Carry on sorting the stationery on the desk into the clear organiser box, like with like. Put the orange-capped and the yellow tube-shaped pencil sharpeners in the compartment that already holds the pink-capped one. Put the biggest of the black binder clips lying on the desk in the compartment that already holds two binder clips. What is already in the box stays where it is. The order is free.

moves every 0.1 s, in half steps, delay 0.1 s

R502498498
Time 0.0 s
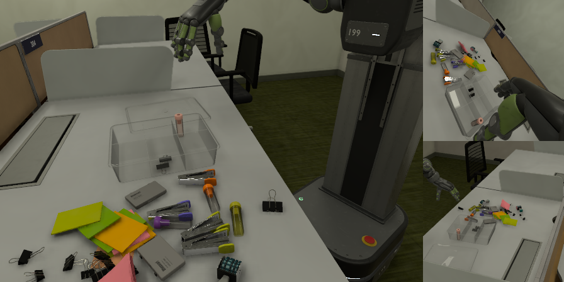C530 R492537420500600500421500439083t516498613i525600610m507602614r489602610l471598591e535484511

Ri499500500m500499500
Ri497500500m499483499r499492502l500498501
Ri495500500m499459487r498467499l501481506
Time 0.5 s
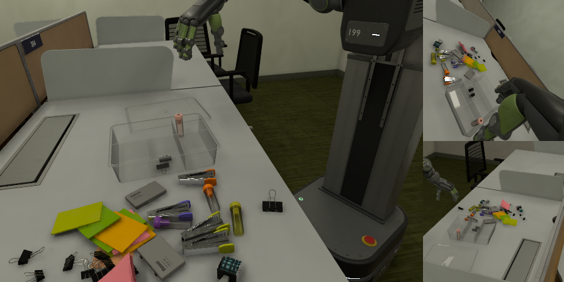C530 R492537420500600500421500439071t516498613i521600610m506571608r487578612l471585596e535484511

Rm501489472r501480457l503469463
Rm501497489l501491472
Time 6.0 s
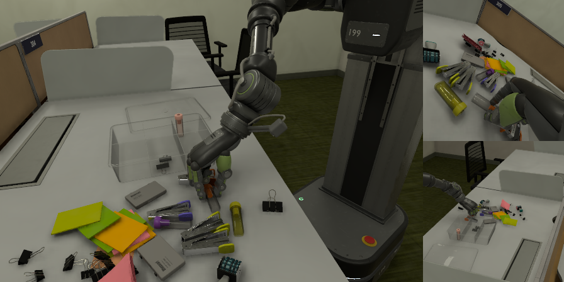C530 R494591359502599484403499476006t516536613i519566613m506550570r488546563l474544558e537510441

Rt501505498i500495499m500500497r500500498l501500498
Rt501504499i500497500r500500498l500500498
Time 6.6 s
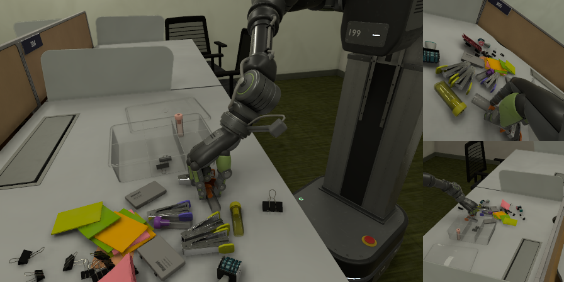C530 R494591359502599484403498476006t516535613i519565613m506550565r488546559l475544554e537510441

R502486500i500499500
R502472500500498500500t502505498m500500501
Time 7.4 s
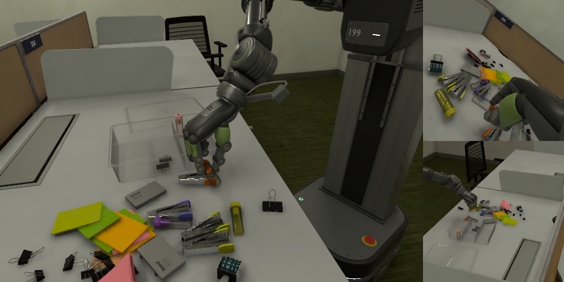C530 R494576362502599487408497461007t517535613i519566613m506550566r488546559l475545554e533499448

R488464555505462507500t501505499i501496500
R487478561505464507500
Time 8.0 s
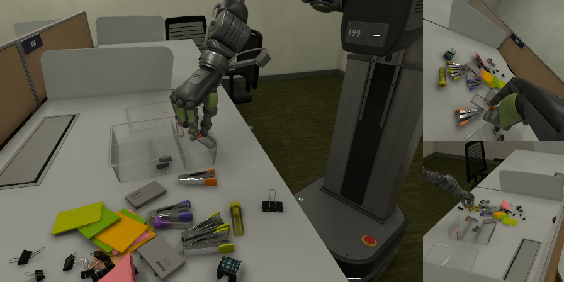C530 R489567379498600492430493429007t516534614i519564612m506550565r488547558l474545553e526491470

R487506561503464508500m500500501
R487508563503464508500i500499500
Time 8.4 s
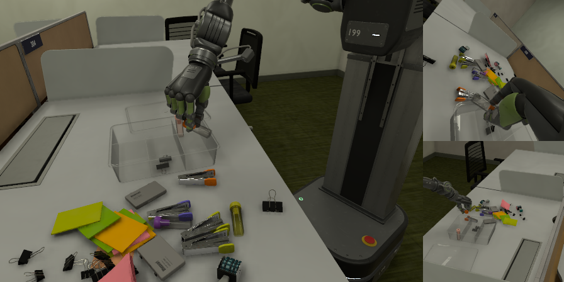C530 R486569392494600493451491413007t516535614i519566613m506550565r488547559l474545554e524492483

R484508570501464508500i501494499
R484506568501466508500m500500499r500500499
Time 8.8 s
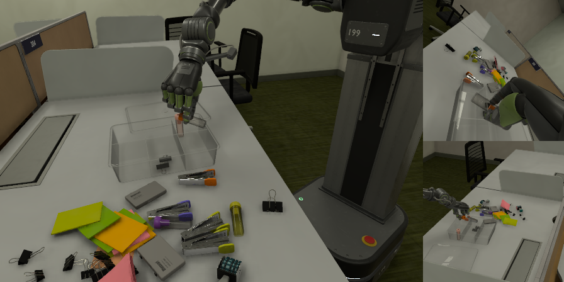C530 R482571406491599491474488404006t516536613i519566613m506550565r488547559l474545554e525501499

R492494541499484504500i500495499
R494494527499490504500
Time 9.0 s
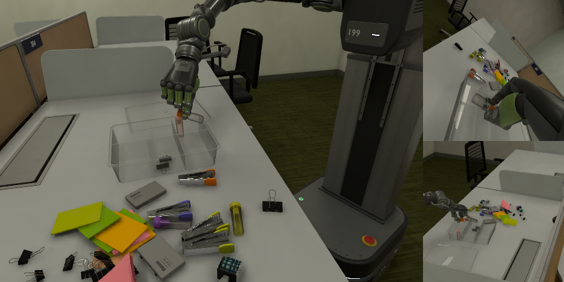C530 R480570412489599489483487402006t516535613i519565613m506550565r488547558l474545553e526504504

R498496512t501506498i500496499
Rr500500501l500500501
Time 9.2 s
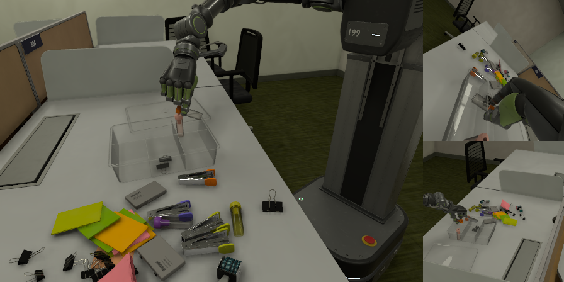C530 R479570415489599488487487402006t516535614i519565613m506550565r488547558l474545553e527505506

Rm500500501
Ri501495499
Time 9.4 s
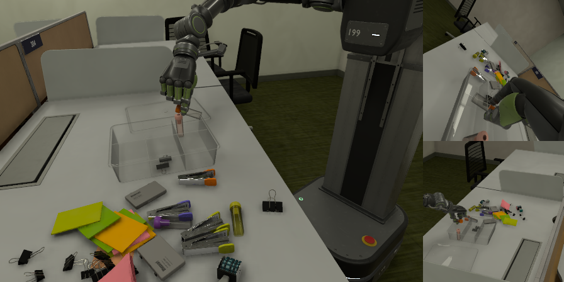C530 R479570415488599488487487402006t516535614i519566613m506550565r488547558l474545553e527505507

R502500500
R502512498
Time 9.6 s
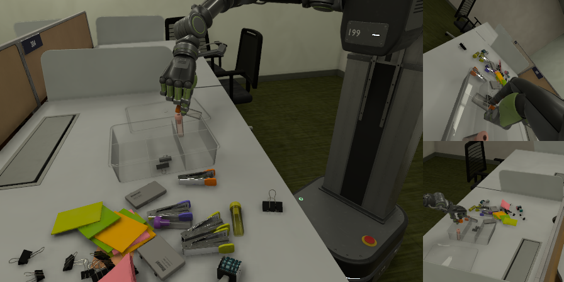C530 R479570415488599488487487402006t516535613i519566613m506550565r488547559l474545554e527505506

R500530498m500500499
R500548498498502500500
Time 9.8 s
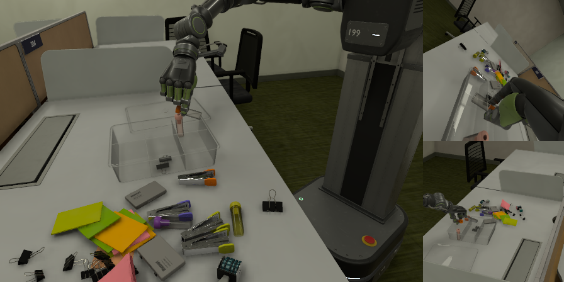C530 R479571415488599488487487402006t516535613i519566613m506550566r488547559l474545554e527505506

R500556498496502499500
R502554500496502499500
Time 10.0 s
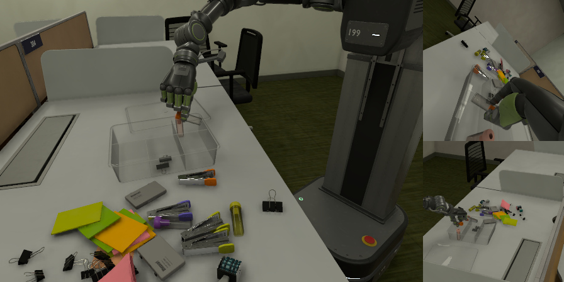C530 R479576415489599488487487402006t516535613i519566613m506550565r488547559l474545554e526507505

R502544500
R502532500
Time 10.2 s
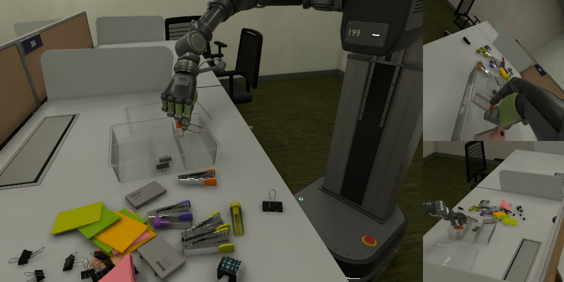C530 R479582415489599487486485402006t516535613i519566613m506550565r488547559l474545554e525509504

R502522498
R502514498
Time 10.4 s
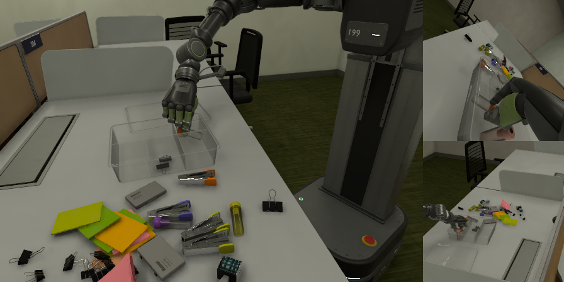C530 R479586415489598486486485402006t516535613i519566613m506550565r488547559l474545554e525511503

R502508500t501504499i500496499
R502502500t500501500i500499500
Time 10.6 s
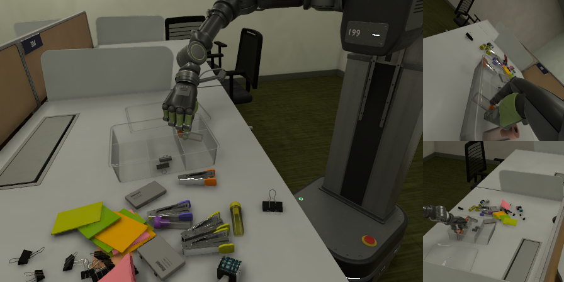C530 R479587415489598486486485402006t516535613i519566613m506550565r488547559l474545554e525512502

Rt500499500i500501500
Rt500499500i500501500
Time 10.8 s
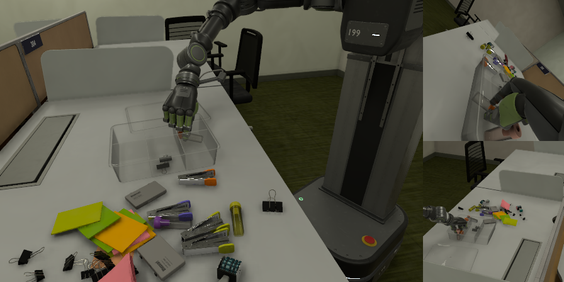C530 R479588415489598486486485402007t516535614i519566613m506550565r488547559l474545554e525512502

Rt500498500i500502500
Rt500498500
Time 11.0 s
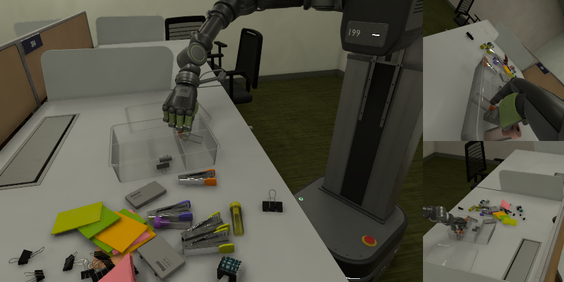C530 R479588415489598486486485402008t516534614i519567613m506550565r488547559l474545554e525512502

Rt500497500i500503501
Rt500495500i499503501m500500502r500500502l500500501
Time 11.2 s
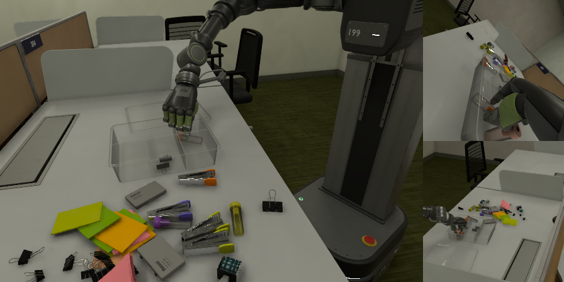C530 R479588415489598486486485402010t516533614i519568613m506550565r488547559l474545554e525512502

Rm500500504l500499502
Ri499501500m500500504r500499504l500499503
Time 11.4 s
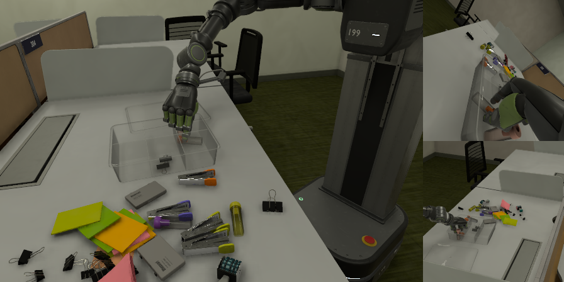C530 R479588415489598486486485402013t516531614i519571613m506550565r488547559l474545554e525512502

Rm500500504l500499503
Ri500502500m500500502
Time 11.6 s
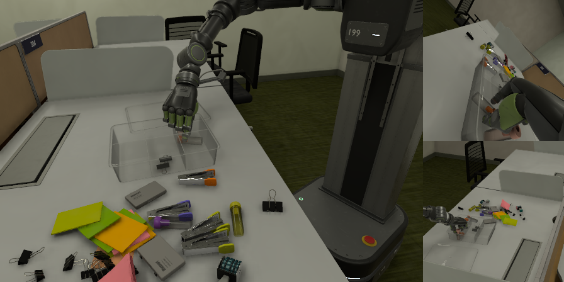C530 R479588415489598486486485402015t516528614i518570613m506550568r488547561l474544556e525512502

Rm500500502
hold
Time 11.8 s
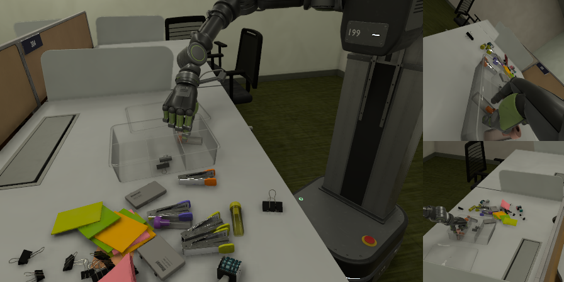C530 R479588415489598486486485402016t516528614i518570613m506550570r488546563l474544558e525512502

R502492500
R502478500
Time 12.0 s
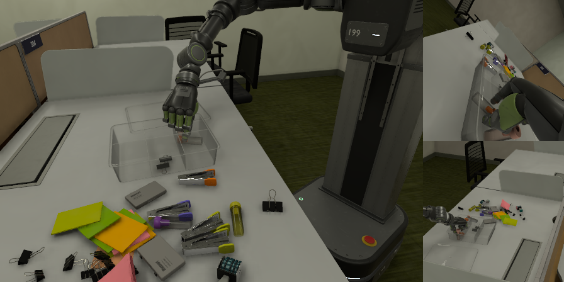C530 R479588415489598486486485402015t516528614i518569613m506550571r488546563l474544558e525512502

R502460498
R502442498i499503500
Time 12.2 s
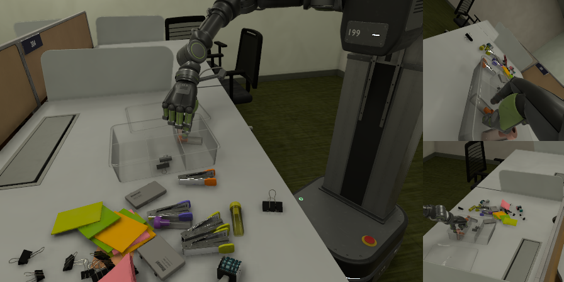C530 R479585415489598486486485402015t516528614i518569613m506550571r488546563l474544558e525511503

R506436487500506498500t500498500i499505500e505478511
R513442464501518492500e498466488
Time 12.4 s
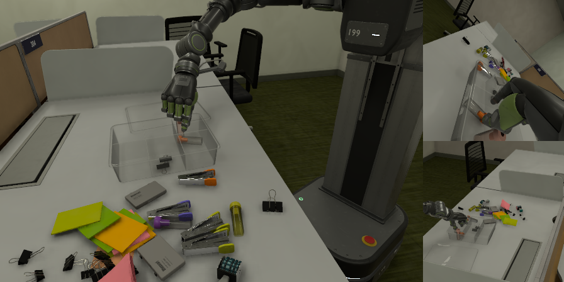C530 R479579415489598486486485402015t516528614i518569613m506550571r488546563l474544558e526509504

R520458444502528488500e493456467
R524474435500532488500e491448448
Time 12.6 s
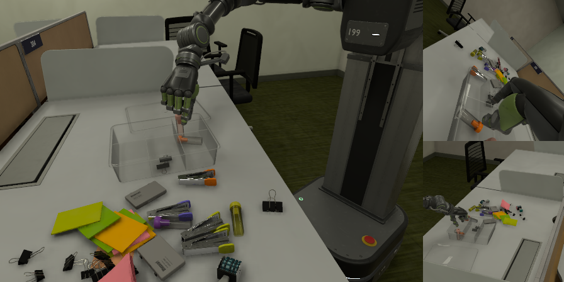C530 R481574411491599487478486404017t516527614i518571613m506550571r488546563l474544558e525506504

R524486435498536488500e493446436
R523490441498536488500e500440431
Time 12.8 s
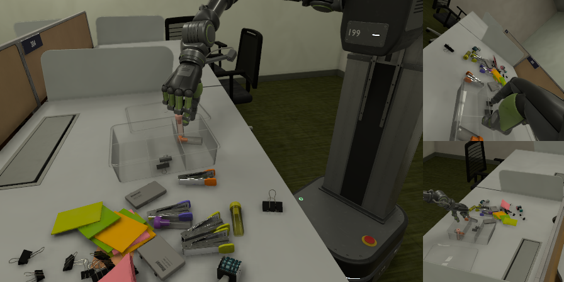C530 R483572404494599488466487407018t516526614i518571613m506550571r488546563l474544558e524500498

R522492445498536488500
R520494446496536487500
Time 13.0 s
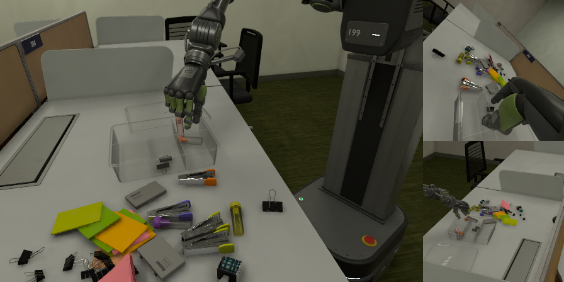C530 R485571398497599488454488412018t516526614i518571613m506550571r488546563l474544558e524494491

R520496448494536487500
R519496450494538487500
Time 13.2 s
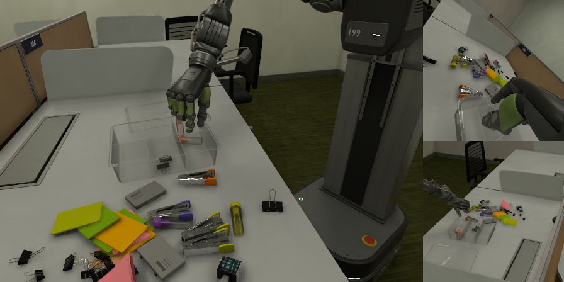C530 R487571392500599487443489419018t516526614i518571613m506550571r488546563l474544558e525489483

R519496450494538487500
R519496450494536489500
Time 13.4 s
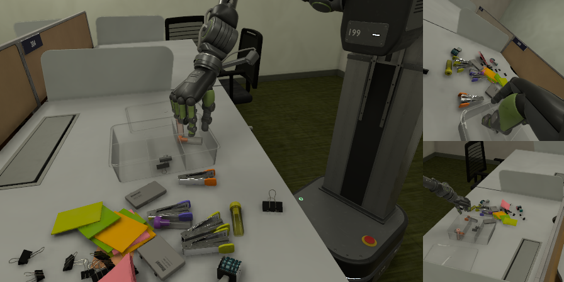C530 R489570387502599485432491427018t516526614i518571613m506550571r488546563l474544558e526488478

R519498450492536489500
R519500450491536491500
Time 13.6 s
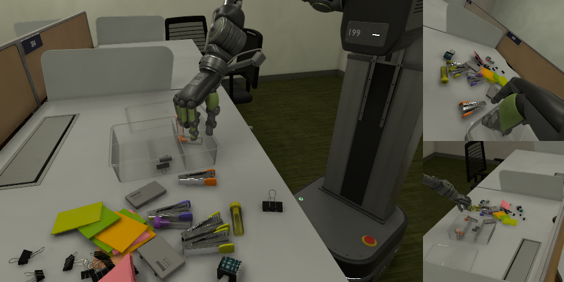C530 R491570382504598483423492436018t516526614i518571613m506550571r488546563l474544558e526488473

R519500452491536491500
R521500453491536491500
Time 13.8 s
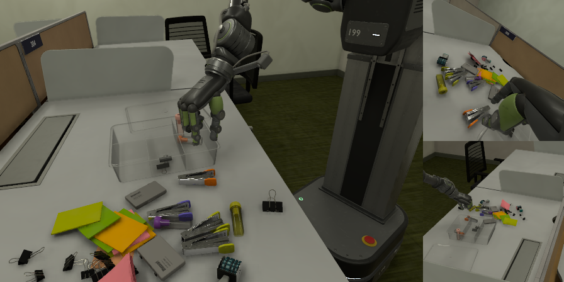C530 R493571377505598479415493447018t516526614i518571613m506550571r488546563l474544558e527490469

R521500451489536492500
R522502447489536492500
